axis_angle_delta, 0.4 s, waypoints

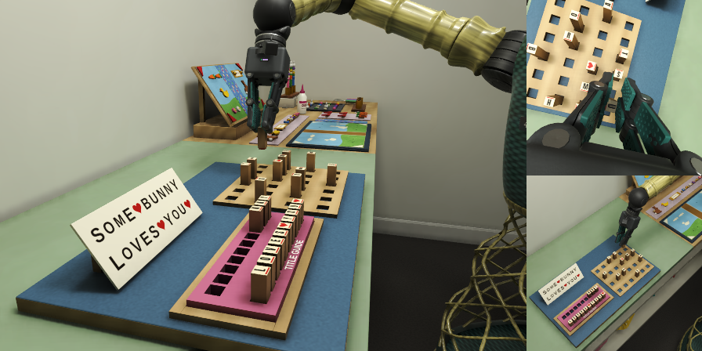R 739 -88 900, 18 39 -90, 91 -43 0, 15. Camera 866 703 1036, -16 -94 -30, -99 16 1

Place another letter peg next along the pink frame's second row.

position: 2.8 13.5 3.6; rotation: 0.27 0.96 0.09 0.5; gripper: 0.8
